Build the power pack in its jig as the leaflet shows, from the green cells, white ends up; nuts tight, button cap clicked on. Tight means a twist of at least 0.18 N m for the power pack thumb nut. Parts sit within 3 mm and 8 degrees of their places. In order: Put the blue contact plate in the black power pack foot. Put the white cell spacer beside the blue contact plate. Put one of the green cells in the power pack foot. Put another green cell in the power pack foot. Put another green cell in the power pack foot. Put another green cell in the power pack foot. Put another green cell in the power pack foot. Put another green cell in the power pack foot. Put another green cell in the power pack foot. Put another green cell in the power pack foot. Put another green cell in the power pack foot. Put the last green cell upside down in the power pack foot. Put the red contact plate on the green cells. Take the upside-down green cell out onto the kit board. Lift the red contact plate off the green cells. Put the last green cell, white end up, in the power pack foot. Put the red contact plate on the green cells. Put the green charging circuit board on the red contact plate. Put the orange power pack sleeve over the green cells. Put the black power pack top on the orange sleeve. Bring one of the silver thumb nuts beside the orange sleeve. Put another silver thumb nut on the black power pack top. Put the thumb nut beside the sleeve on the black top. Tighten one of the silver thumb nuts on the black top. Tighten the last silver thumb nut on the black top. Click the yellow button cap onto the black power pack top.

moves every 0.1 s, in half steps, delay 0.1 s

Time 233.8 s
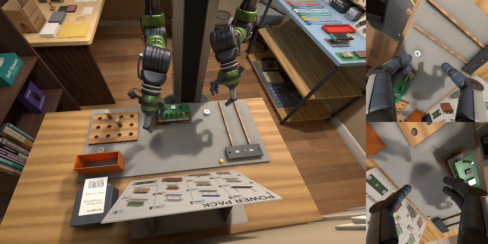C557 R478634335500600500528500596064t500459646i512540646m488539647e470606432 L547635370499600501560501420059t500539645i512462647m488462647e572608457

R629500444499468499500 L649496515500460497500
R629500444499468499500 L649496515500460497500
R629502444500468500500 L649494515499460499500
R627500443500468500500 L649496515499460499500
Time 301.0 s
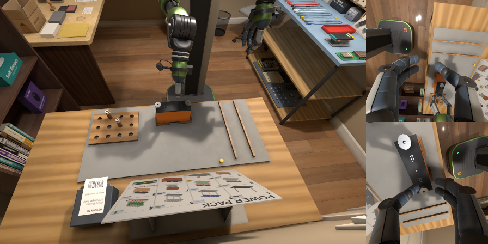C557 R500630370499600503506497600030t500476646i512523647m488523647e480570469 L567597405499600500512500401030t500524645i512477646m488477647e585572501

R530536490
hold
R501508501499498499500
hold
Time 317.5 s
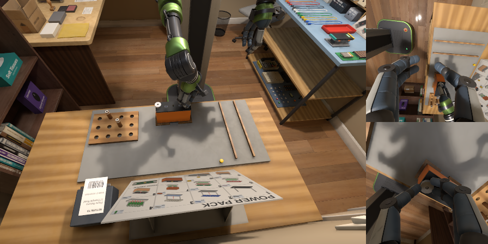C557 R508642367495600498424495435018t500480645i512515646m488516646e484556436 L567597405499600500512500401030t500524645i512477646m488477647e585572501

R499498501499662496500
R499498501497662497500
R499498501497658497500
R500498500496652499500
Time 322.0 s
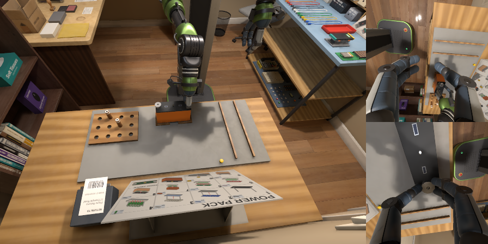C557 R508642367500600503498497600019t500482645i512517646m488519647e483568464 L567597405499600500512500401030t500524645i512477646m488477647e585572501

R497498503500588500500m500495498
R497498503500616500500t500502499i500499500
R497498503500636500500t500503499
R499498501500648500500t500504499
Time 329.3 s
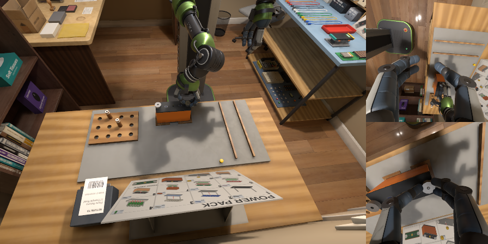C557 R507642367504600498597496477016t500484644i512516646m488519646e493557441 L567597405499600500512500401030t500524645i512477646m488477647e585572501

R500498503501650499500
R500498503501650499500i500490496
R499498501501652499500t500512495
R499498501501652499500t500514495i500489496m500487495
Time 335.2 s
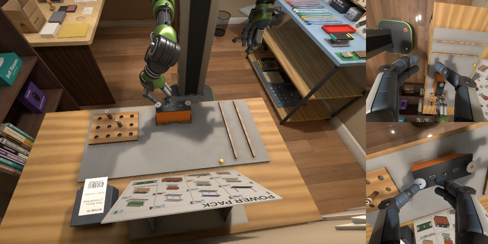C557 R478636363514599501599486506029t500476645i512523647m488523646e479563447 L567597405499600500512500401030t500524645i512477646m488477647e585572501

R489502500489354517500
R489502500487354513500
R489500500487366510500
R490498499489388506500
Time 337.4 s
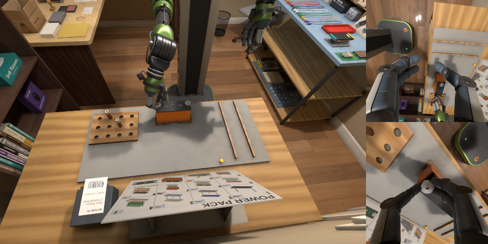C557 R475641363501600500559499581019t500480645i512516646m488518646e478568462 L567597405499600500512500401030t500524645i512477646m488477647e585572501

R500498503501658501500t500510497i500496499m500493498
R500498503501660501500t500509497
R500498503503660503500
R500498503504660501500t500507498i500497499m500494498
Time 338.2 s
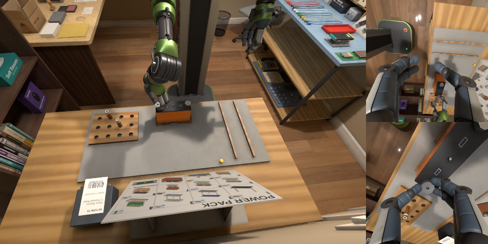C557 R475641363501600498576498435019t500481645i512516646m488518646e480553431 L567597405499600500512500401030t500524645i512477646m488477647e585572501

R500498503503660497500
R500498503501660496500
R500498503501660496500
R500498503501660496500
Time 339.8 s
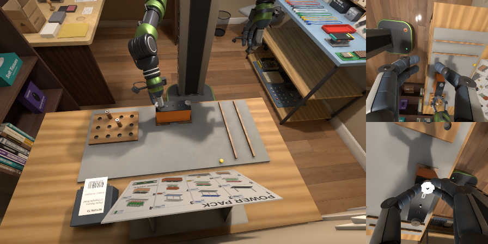C557 R475641363500600502460499592019t500481645i512516646m488518646e474568463 L567597405499600500512500401030t500524645i512477646m488477647e585572501

R501498504497444500500t500498500i500502500m500502500
R501498504499400501500t500498500i500503500m500503500
R503498503500370500500t500499500
R503498500499354499500
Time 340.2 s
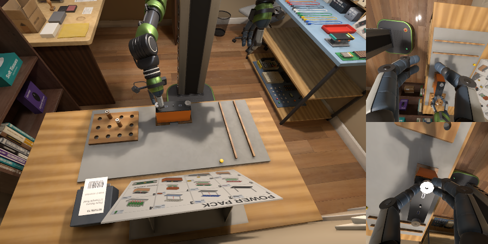C557 R475641363500600501447499585024t500478645i512518646m488520646e473568462 L567597405499600500512500401030t500524645i512477646m488477647e585572501

R503496500499346499500
R500496500499342496500
R501496501500342497500
R501496501501342499500i500501500
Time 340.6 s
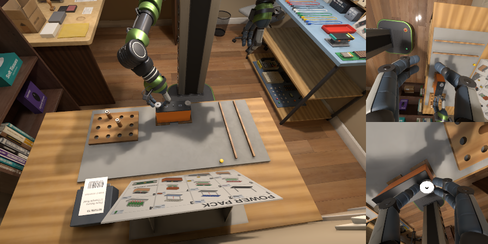C557 R475642363499600500404499528026t500477645i512519646m488521646e470563449 L567597405499600500512500401030t500524645i512477646m488477647e585572501

R501494504501342499500i500502500
R501494504503340500500
R500494506503340500500
R501494504501340501500t500499500
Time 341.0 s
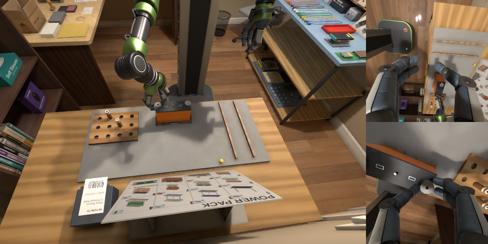C557 R475642363500600498425499434026t500478645i512521646m488521646e470554433 L567597405499600500512500401030t500524645i512477646m488477647e585572501

R499494504501342501500
R499494504501342504500i500501500
R499496504501340504500
R499496501499340504500
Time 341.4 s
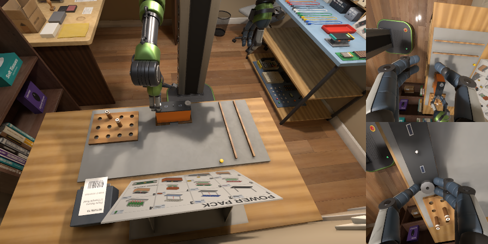C557 R475642363502600499504499400027t500477645i512521646m488521646e475547424 L567597405499600500512500401030t500524645i512477646m488477647e585572501

R499496501499340504500m500501500
R496496501499340504500
R496496501499340504500
R497496500497340506500
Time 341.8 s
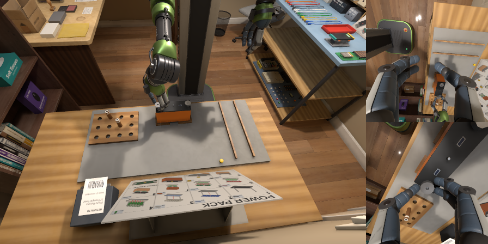C557 R475642363502600500581498441028t500477645i512522646m488522646e481554434 L567597405499600500512500401030t500524645i512477646m488477647e585572501

R499496499496340504500
R499496499494340503500
R499496499496342501500
R499496499496346501500
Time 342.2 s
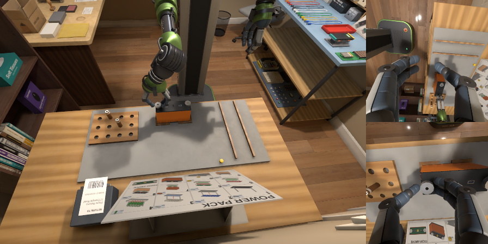C557 R475642363502600502596498527028t500477645i512522646m488522646e480564450 L567597405499600500512500401030t500524645i512477646m488477647e585572501

R500496497493356501500t500505500i500496500m500495500
R499496496493378501500t500501500
R499496496492406500500t500499500i500496500
R500496497494444500500t500503499i500500499m500500499
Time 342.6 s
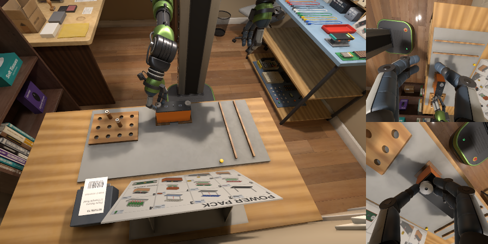C557 R475642363501600502546498589025t500478646i512520646m488519646e477568462 L567597405499600500512500401030t500524645i512477646m488477647e585572501

R501496499494472500500t500509498i500496499m500497499
Rt500513496i500494498m500494498
Ri500493498m500493498
Ri500493498m500493498
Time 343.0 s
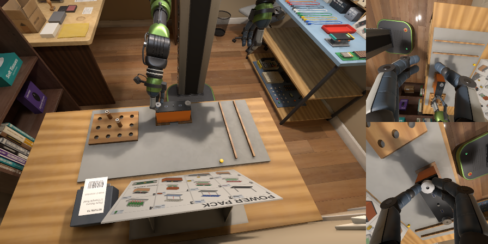C557 R475641363500600500523500597020t500481645i512518646m488518646e476569465 L567597405499600500512500401030t500524645i512477646m488477647e585572501

hold
hold
Ri500493498
R501496504
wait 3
R500496503500526500500
R500496503501554499500
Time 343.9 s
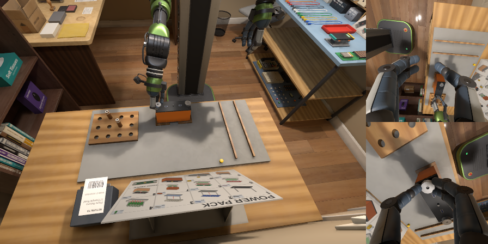C557 R475641363500600499523501597019t500481645i512518646m488517646e476569465 L567597405499600500512500401030t500524645i512477646m488477647e585572501

R500496503501590499500
R500498503500616500500
R500498503501638501500
R500498503500650503500
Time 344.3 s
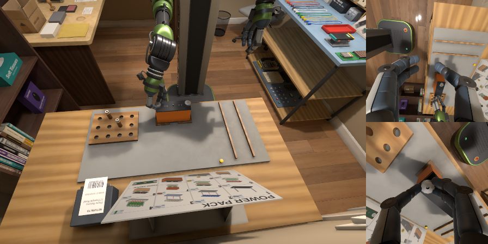C557 R475641363502600500559499581019t500481645i512517646m488517646e478568462 L567597405499600500512500401030t500524645i512477646m488477647e585572501

R500496503501658501500
R501496504501660501500
R501496504501660501500
R501496504504660501500
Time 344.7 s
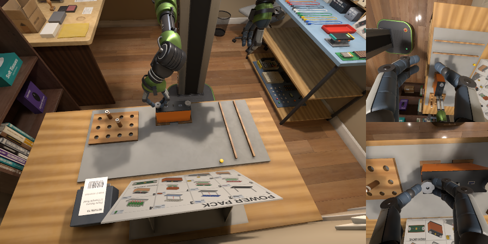C557 R475642363502600499600498508019t500481645i512517646m488517646e481563448 L567597405499600500512500401030t500524645i512477646m488477647e585572501

R501496504504658501500
R501496504504658499500
R501496504504660499500
R501496504503660497500
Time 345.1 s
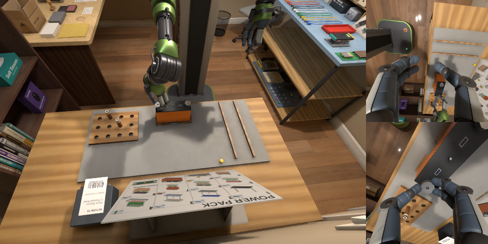C557 R475642363500600498576499435019t500481645i512517646m488517646e480553431 L567597405499600500512500401030t500524645i512477646m488477647e585572501

R501496504503660497500
R501496504503660497500
R503496503503660497500
R503496503501660496500
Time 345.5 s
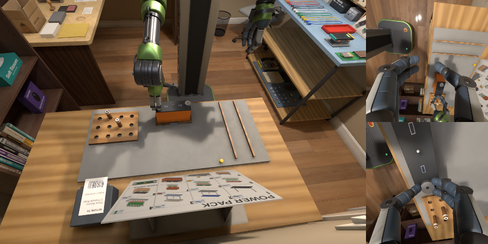C557 R475642363499600499486498401019t500481645i512517646m488517646e474547425 L567597405499600500512500401030t500524645i512477646m488477647e585572501

R503496503500660497500
R503496503499660496500
R501496501499660496500
R501496501499660496500
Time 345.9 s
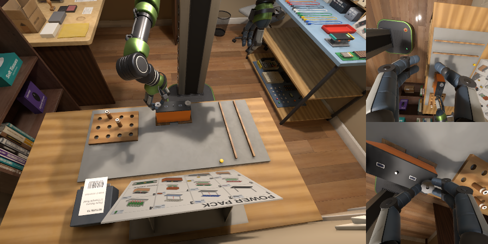C557 R475642363498600500414498449019t500481645i512517646m488517646e470556435 L567597405499600500512500401030t500524645i512477646m488477647e585572501

R501496501499660496500
R501496501497660497500
R500496503497658497500
R500496503496652499500
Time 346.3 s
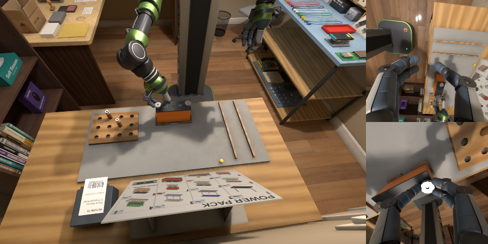C557 R475642363499600501403499525019t500481645i512517646m488517646e471565452 L567597405499600500512500401030t500524645i512477646m488477647e585572501

R501496501496636499500
R500496500494612500500t500509497
R501496499494564500500t500504499i500497499m500497499
R503498500496504499500t500499500i500501500m500501500
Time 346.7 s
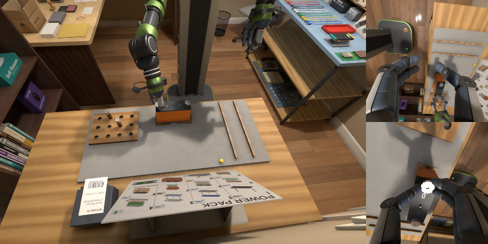C557 R475642363500600501460499592019t500481645i512517646m488517646e474569463 L567597405499600500512500401030t500524645i512477646m488477647e585572501

R501498501497444500500t500498500i500502500m500502500
R501498504500400500500i500502500m500502500
R501498504499372501500
R501496501499354499500
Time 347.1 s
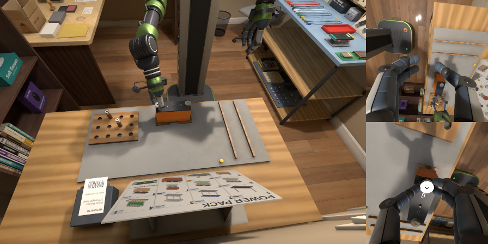C557 R475642363500600501447499585023t500478645i512519646m488519646e473568462 L567597405499600500512500401030t500524645i512477646m488477647e585572501

R503496500499346499500
R501496501499342499500
R501496501500342497500
R500496503501340499500i500501500m500501500
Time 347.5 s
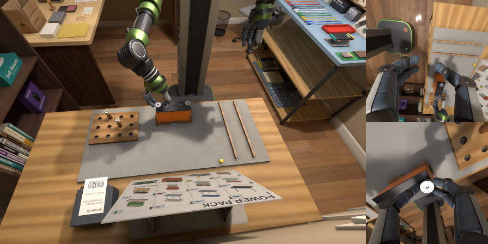C557 R475642363499600499402499517024t500478645i512520646m488519646e470564450 L567597405499600500512500401030t500524645i512477646m488477647e585572501

R501496504501340499500m500502500
R501496504503340500500
R501496504501342501500t500499500i500501500
R501494504503342503500
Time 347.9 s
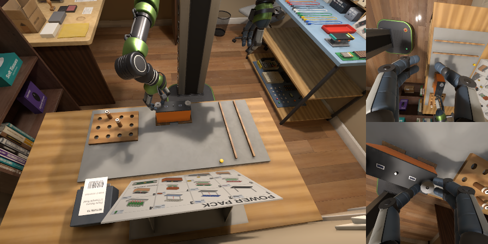C557 R475642363500600498425499434025t500478645i512520646m488521646e470554433 L567597405499600500512500401030t500524645i512477646m488477647e585572501

R500494506503342503500
R499494504501340504500
R499496504500340503500i500501500m500501500
R497496503500340503500
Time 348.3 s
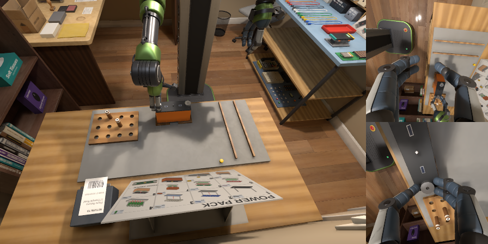C557 R475642363501600499493499400027t500477645i512521646m488521646e475547424 L567597405499600500512500401030t500524645i512477646m488477647e585572501

R497498503499340504500
R496498501499340504500
R497498503497340506500
R497496500497340506500
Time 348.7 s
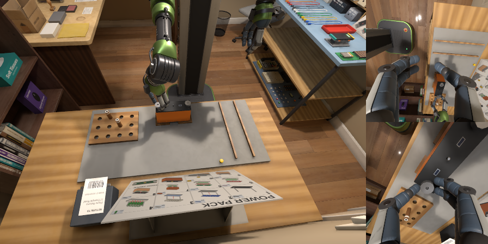C557 R475642363502600500581498441027t500477645i512522646m488522646e481555434 L567597405499600500512500401030t500524645i512477646m488477647e585572501

R497496500496340504500
R499496499497340503500
R499498499496342501500
R499498499496346501500
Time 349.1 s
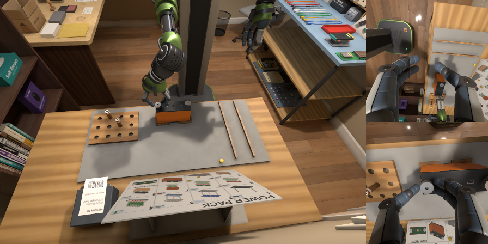C557 R475642363502600502596498527028t500477645i512522646m488522646e480564451 L567597405499600500512500401030t500524645i512477646m488477647e585572501

R500498497493356501500t500499500i500496500m500496500
R500496497493378501500
R500494497492406500500
R499496499494444500500t500503500i500499500m500499500
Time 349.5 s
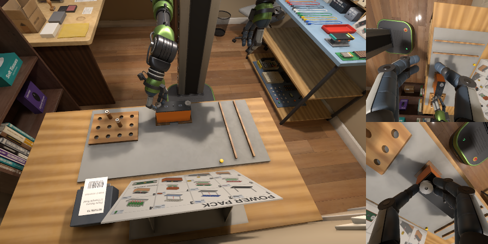C557 R475642363500600502546498589026t500476645i512520646m488520646e477568462 L567597405499600500512500401030t500524645i512477646m488477647e585572501

Rt500507498i500498499m500498499
R500498500497490500500t500511497i500495498m500495498
Ri500494498m500494498
hold
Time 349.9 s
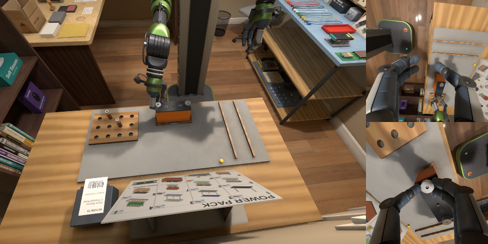C557 R475641363500600500523500597020t500480644i512518646m488517645e476569465 L567597405499600500512500401030t500524645i512477646m488477647e585572501

hold
R500498503500526500500i500494499
R500498503500554500500
R500498503501590499500
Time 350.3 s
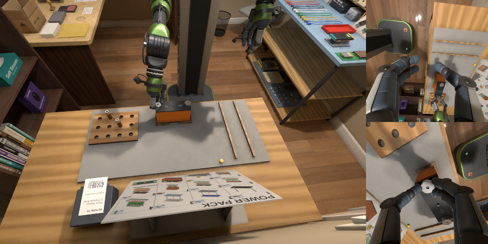C557 R475642363500600500525500597019t500481644i512517646m488517645e476569465 L567597405499600500512500401030t500524645i512477646m488477647e585572501

R500498503500618500500
R500498503500638500500t500508498i500494498m500495499
R500498503500650503500
R499498504501656501500
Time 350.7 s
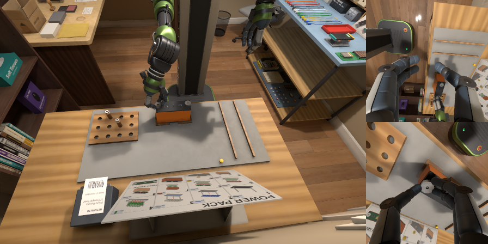C557 R475642363501600500574499567018t500481644i512517646m488516645e479567459 L567597405499600500512500401030t500524645i512477646m488477647e585572501

R499498504501660501500
R500498506501660501500
R500498506503660500500
R501498504503660500500
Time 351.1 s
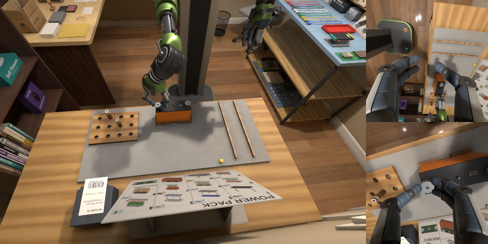C557 R475642363501600498599498485018t500481644i512517646m488516646e481561444 L567597405499600500512500401030t500524645i512477646m488477647e585572501

R501498504504660499500
R501498504504660499500
R503496506504658499500
R503496506503660497500
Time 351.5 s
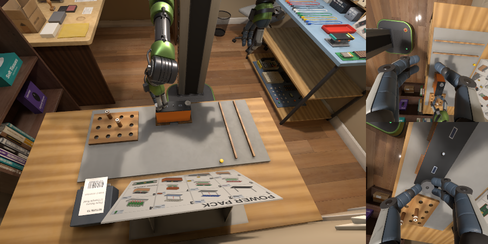C557 R475642363500600498559498420018t500481644i512517646m488516646e479550428 L567597405499600500512500401030t500524645i512477646m488477647e585572501

R501498504503660497500
R501498504501660496500
R501498504501660496500
R503498503500660494500
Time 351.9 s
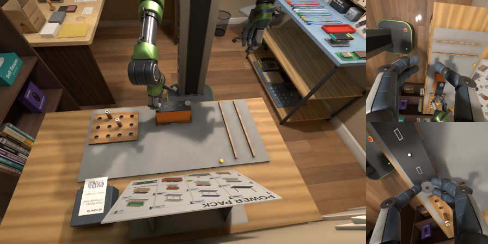C557 R475642363498600499464499407018t500481644i512517646m488516646e473548426 L567597405499600500512500401030t500524645i512477646m488477647e585572501

R503498503499660496500
R503498503499660496500
R503498503499660496500
R501498501499660496500
